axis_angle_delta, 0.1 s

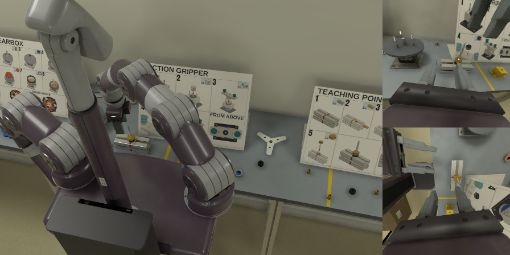R 373 199 193, 0 0 -100, 98 17 0, 44. L 330 267 109, 95 -17 -26, -18 -98 -1, 44. Base. Camera -501 -326 1417, 59 18 -79, 24 -97 -5

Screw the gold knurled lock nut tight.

done
